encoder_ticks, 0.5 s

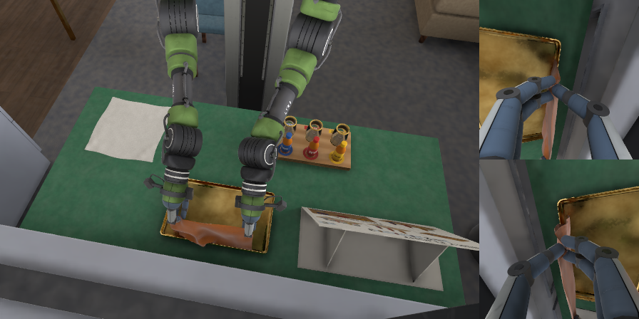R joints -15 22 58 -32 -29 -142, 706 -97 127, 28 -2 -96, -96 5 -28, 0, tips 0 -1 144, 12 11 146, -12 11 146. L joints -14 22 59 -31 -29 -142, 705 102 126, 28 2 -96, 96 5 28, 0, tips 0 -1 143, 12 -13 146, -12 -13 145. Torso joints 828. Base. Camera 980 108 979, -50 -7 -86, -18 98 2
1879,2303,2710,1688,1715,434,0,0,-1,144,12,11,146,-12,11,146,1883,2297,2715,1692,1717,432,0,0,-1,143,12,-13,146,-12,-13,145,828,0,0,2048

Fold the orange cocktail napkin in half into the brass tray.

1845,2166,2762,1391,1802,745,0,0,8,139,12,3,143,-12,5,143,1845,2164,2765,1391,1795,747,0,0,-8,139,12,-7,143,-12,-7,143,828,0,0,2048
